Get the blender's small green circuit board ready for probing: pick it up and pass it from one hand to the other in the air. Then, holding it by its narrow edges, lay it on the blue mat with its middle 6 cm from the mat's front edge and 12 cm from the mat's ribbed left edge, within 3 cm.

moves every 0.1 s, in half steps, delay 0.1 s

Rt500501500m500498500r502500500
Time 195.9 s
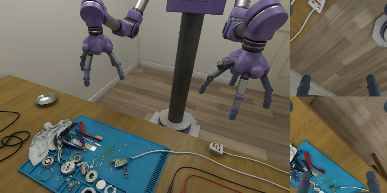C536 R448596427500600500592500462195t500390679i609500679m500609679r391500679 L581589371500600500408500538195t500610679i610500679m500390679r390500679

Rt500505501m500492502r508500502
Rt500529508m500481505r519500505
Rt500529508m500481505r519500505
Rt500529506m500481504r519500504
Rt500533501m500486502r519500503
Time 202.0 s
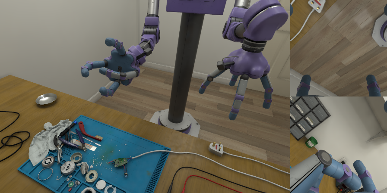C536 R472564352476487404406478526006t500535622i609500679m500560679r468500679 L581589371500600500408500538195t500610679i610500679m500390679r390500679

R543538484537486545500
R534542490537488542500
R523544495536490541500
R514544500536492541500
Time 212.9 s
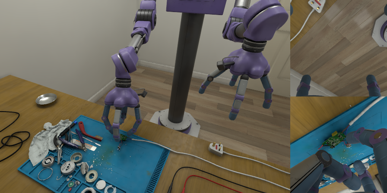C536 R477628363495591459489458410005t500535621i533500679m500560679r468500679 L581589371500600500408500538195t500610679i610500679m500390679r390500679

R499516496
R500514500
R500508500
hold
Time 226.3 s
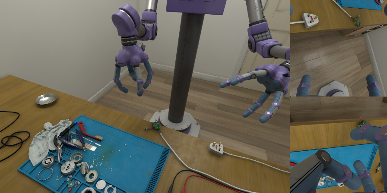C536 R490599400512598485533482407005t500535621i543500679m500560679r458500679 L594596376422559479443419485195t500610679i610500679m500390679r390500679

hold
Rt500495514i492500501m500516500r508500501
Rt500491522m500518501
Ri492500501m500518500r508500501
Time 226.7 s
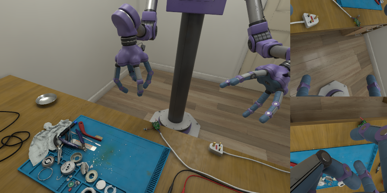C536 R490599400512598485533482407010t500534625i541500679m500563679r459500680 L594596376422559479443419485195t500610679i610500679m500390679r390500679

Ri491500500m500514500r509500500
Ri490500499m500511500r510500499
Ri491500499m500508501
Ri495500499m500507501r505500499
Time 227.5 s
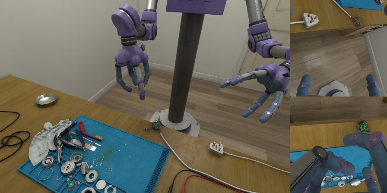C536 R490599400512598485533482407048t500526644i525500679m500594680r475500679 L594596376422559479443419485195t500610679i610500679m500390679r390500679

Rm500506500
Rm500506500 Lt500498499i498500499r502500499
Rm500506500 Lt500485505i484500505r516500505
Rm500506499 Lt500471508i481500505r519500505
Rm500506499 Lt500471507i481500504r519500504
Rm500505499 Lt500480503i481500503r519500503
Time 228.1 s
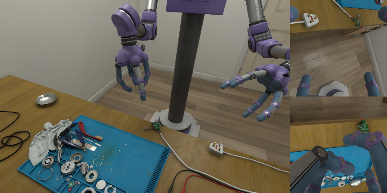C536 R490599400512598485533482407060t500526644i525500679m500605680r475500679 L594596376422559479443419485185t500594684i598500682m500390679r402500682

Lt500489500i481500502r519500502
Lt500491499i481500501r519500501
Lt500491499i481500500r519500500
Lt500491498i481500499r519500499
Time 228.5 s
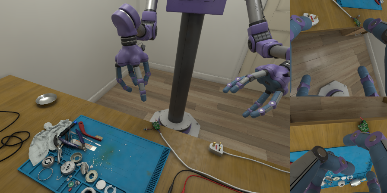C536 R490599400512598485533482407065t500526644i525500679m500610679r475500679 L594596376422559479443419485162t500572686i574500685m500390679r426500685

Lt500491497i482500498r518500498
Lt500490496i482500497r518500497
Lt500489495i482500496r518500496
Lt500491496i484500496r516500496
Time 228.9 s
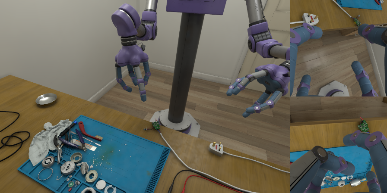C536 R490599400512598485533482407065t500526643i525500679m500610679r475500679 L594596376422559479443419485147t500557682i549500683m500390679r451500683

L497502500i486500497r514500497
L486506500
L470512498500500503500
L453518497498498504500
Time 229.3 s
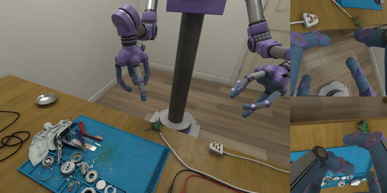C536 R490599400512598485533482407065t500526644i525500679m500610679r475500679 L592597376422558479444419485140t500550679i533500679m500390679r467500679

L441524498498498504500
L425526499498498504500
L412526501498498504500
L405526505498498504500
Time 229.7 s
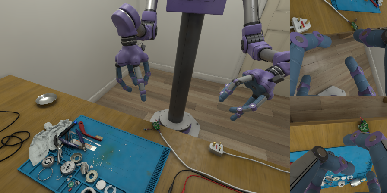C536 R490599400512598485533482407065t500526644i525500679m500610679r475500679 L580601376420556478446417485140t500550679i532500679m500390679r468500679

L404524509498498504500
L401522512498498504500
L401520512498498504500
L401520512498500504500
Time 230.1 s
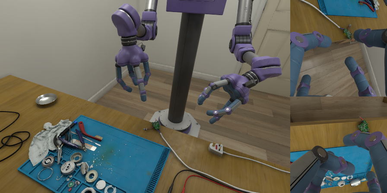C536 R490599400512598485533482407065t500526644i525500679m500610679r475500679 L559607377418553477449415485140t500550679i532500679m500390679r468500679

L402522510498500504500
L402528507498500504500
L406536506
L418546504
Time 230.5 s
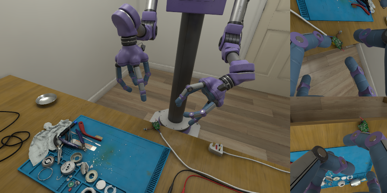C536 R490599400512598485533482407065t500526644i525500679m500610679r475500679 L535613379416550477452413486140t500550679i532500679m500390679r468500679

L429552498
L445552497
L456546500
L470534503499500499500
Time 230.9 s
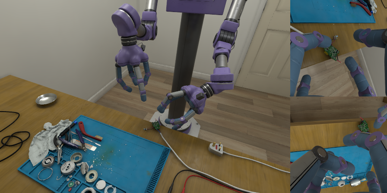C536 R490599400512598485533482407065t500526644i525500679m500610679r475500679 L522622379416550477452413486140t500550679i532500679m500390679r468500679

L479524504
hold
L499504501
L501500499
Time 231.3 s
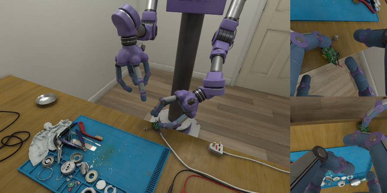C536 R490599400512598485533482407065t500526644i525500679m500610679r475500679 L517627380417550477452413487140t500550679i532500679m500390679r468500679

hold
L501502499
L500510500500498500500
L499518499500496503500
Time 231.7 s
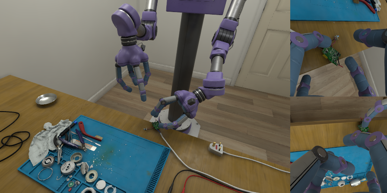C536 R490599400512598485533482407065t500526644i525500679m500610679r475500679 L517628380417550476452413487140t500550679i532500679m500390679r468500679

L497522500
L500520500
L500516500500498500500
L500514500
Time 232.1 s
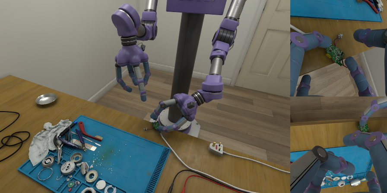C536 R490599400512598485533482407065t500526644i525500679m500610679r475500679 L517632380416549475453413486140t500550679i532500679m500390679r468500679

L499510501
hold
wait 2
Li492500500r508500500
hold
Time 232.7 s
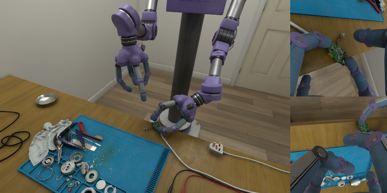C536 R490599400512598485533482407065t500526644i525500679m500610679r475500679 L516633380417549474453413486140t500550679i532500679m500390679r468500679

Li492500500r508500500
Li492500500r509500499
Li491500499r508500500
Li490499498r508499499
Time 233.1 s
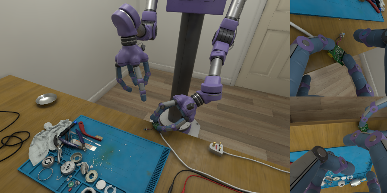C536 R490599400512598485533482407065t500526644i525500679m500610679r475500679 L516633380417549474453413486140t500550679i523500680m500390679r477501680

Li488499495r511498497
L500502500r512497495
Li489499495
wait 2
Li485500493r515499494
Li483500491r517499491
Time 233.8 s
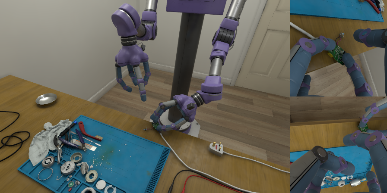C536 R490599400512598485533482407065t500526644i525500679m500610679r475500679 L516633380417549475453413486140t500550679i522500681m500390679r477501682

hold
hold
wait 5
L499494499504500502500
L499486496507502502500
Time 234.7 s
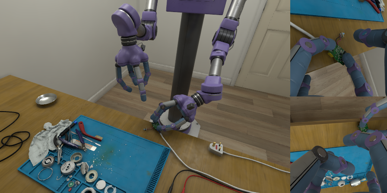C536 R490599400512598485533482407065t500526644i525500679m500610679r475500679 L517633380417549474453413486140t500550679i522501681m500390679r477501682

L499478493507502502500
L499474493508500503500
L499474493513500505500
L500476492515502505500
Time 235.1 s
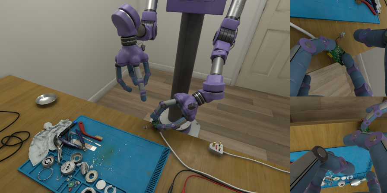C536 R490599400512598485533482407065t500526644i525500679m500610679r475500679 L516629379416549478455413481140t500550679i522500681m500390679r477500682

L499480493515502505500
L499482493514502503500
L499490496511502503500
L499492496508500503500
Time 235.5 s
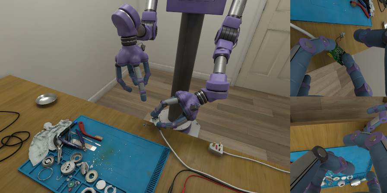C536 R490599400512598485533482407065t500526644i525500679m500610679r475500679 L516625378414548484457414472140t500550679i522500681m500390679r477500682

L500498500
hold
hold
R514502492503498503500
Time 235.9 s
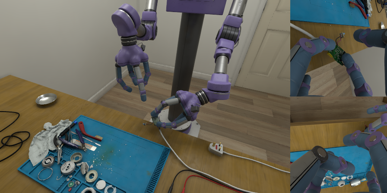C536 R490599400512598485533482407065t500526644i525500679m500610679r475500679 L516624377413548486458415469140t500550679i522500681m500390679r477500682

R532506484506498506500
R549508476510498510500
R560512470511496512500
R572512465512496513500
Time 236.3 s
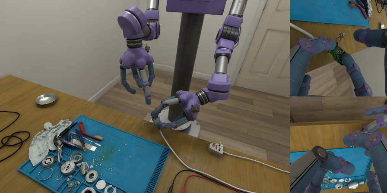C536 R497600396507599490535488407065t500526644i525500679m500610679r475500679 L516624377413548486458415469140t500550679i522500681m500390679r477500682

R576514464514496515500
R572518462511496514500
R560524465510498513500
R536534468
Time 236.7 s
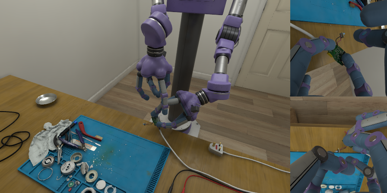C536 R510603390499600499538500408065t500526644i525500679m500610679r475500679 L516624377413548486458415469140t500550679i522500681m500390679r477500682

R513538473501498501500
R501536480500498500500
R499528484
R500516492
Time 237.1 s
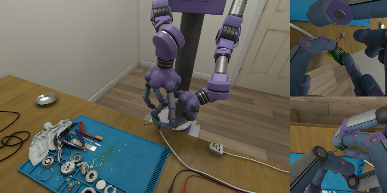C536 R515611384495600503539505408065t500526644i525500679m500610679r475500679 L516624377413548486458415469140t500550679i522500681m500390679r477500682

R499506499
hold
hold
R497512494
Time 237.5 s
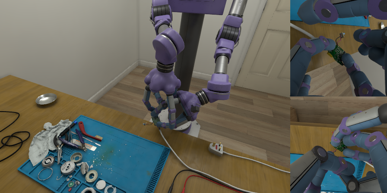C536 R515613383495600502539504408065t500526643i525500679m500610679r475500679 L516624377413548486458415469140t500550679i522500681m500390679r477500682

R495522489499502501500
R493526487
R495524489
R493522493
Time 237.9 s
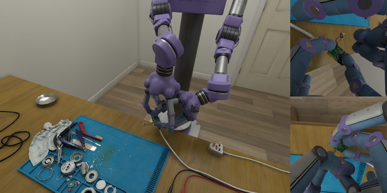C536 R514616381495600502538504408065t500526643i525500679m500610679r475500679 L516624377413548486458415469141t500550679i522500681m500390679r477500682

R494518497
R496516498
R499514499499500499500
R497514497
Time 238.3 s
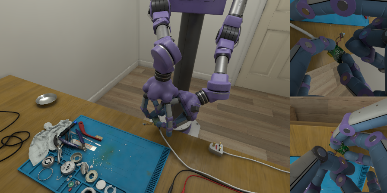C536 R513621380495600502538504408065t500526643i525500679m500610679r475500679 L516624377413548486458415469140t500550679i522500681m500390679r477500682

R496514498
hold
hold
hold
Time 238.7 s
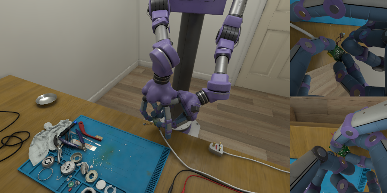C536 R513623380495600501538503408065t500526643i525500679m500610679r475500679 L516624377413548486458415469140t500550679i522500681m500390679r477500682

hold
R501500501
hold
hold
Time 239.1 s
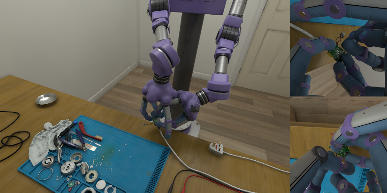C536 R513623380495600501538503408065t500526643i525500679m500610679r475500679 L516624377413548486458415469140t500550679i522500681m500390679r477500682

R500498500
hold
hold
hold
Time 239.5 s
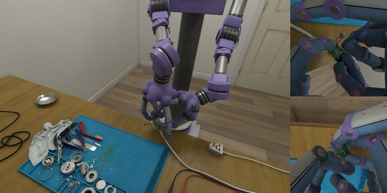C536 R513623380495600501538503408065t500526643i525500679m500610679r475500679 L516624377413548486458415469140t500550679i522500681m500390679r477500682

R500498500
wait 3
Ri491500499r509500499
Ri490500498r510500498
Ri489500497r511500497
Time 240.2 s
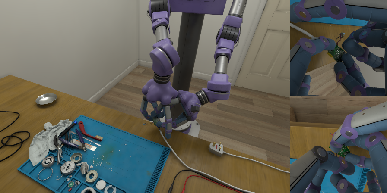C536 R513623380495600501538503408065t500526643i524500679m500610679r477500679 L516624377413548486458415469140t500550679i522500681m500390679r477500682

Ri487500495r513500495
Ri487500494r514500493
Ri486500494
Ri484500491
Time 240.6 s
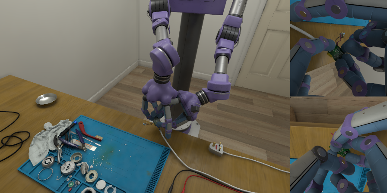C536 R513623380495600501538503408065t500526643i518500679m500610679r482500679 L516624377413548486458415469140t500550679i522499681m500390679r477500682

hold
hold
Ri484500491r516500491
hold
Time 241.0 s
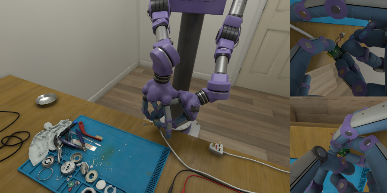C536 R513623380495600501538503408065t500526643i517500679m500610679r481500680 L516624377413548486458415469140t500550679i521499681m500390679r477500682

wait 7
Lt500515500i508500500r492500500
hold
Li508500500
Li508500500r492500500
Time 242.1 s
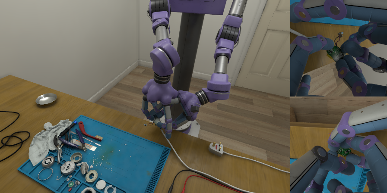C536 R513623380495600501538503408065t500526643i517498679m500610679r482501679 L516624377413548486458415469153t500563679i527499680m500390679r472500681

Lt500501500i508501499r492500499
Li508501499r492500499
Li508501499r492500499
Li509500500r492500499
